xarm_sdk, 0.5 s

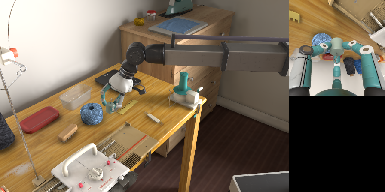R 952 -138 890, 43 1 -90, 60 75 30, 29, tips 0 -22 146, 20 11 146, -20 12 146. Camera 900 725 1504, -8 -83 -56, -100 10 0
arm.set_servo_cartesian([951.9, -137.8, 889.6, 161.6, 18.4, 135.4])
arm.set_gripper_position(175)
arm.move_thumb(0.0, -22.2, 146.4)
arm.move_index(19.6, 11.1, 145.8)
arm.move_middle(-19.7, 11.8, 146.2)

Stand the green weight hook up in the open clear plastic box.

arm.set_servo_cartesian([1024.6, -227.1, 905.2, 153.9, 21.1, 129.9])
arm.set_gripper_position(85)
arm.move_thumb(0.0, -0.2, 135.4)
arm.move_index(-5.3, -3.4, 130.1)
arm.move_middle(4.9, -4.4, 130.7)
